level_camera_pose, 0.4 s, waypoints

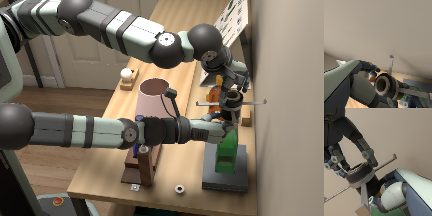R 135 558 623, 66 20 73, 74 1 -67, 14, tips 13 21 104, 13 58 105, 5 38 53, -8 36 47. L 141 492 627, 1 100 -1, -68 0 -73, 67, tips 12 1 105, 20 -79 105, 5 -79 105, -8 -34 55. Base. Camera 1545, -3 64 77, 100 5 0
R534639406566520573574501433014t500500500i500500500m500500500r500500500 L535623407501600499432500427067t500500500i500500500m500500500r500500500 B500500500

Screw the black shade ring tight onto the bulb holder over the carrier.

R534640406566520573574500433000t504539480i508461478r500499501 L535623406500600499449500414068t501501500r500500499
